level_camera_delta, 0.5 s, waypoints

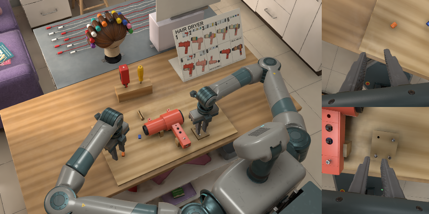R 196 1421 910, 0 100 0, 90 0 44, 24. L -178 1322 729, 0 100 0, 54 0 84, 38. Base. Camera 1502, 0 80 59, 100 0 0

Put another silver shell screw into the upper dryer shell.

R501539500500499501500 L500500500 B500500500
